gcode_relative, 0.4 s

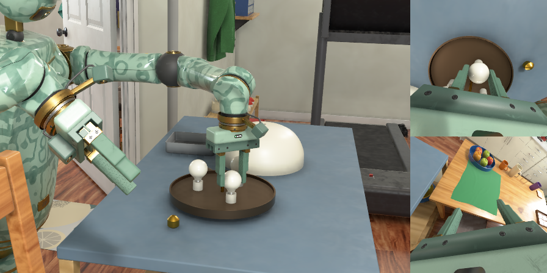R 510 -425 242, 78 -13 -62, 31 -77 56, 80. L 606 24 79, 1 -1 -100, -81 -58 0, 43. Base. Camera 738 -1119 526, -16 94 -29, 98 17 2

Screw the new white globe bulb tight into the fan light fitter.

T2 G91 G1 X0.0 Y0.1 Z-0.3 A0.9 B-0.2 C-45.3 S39.5
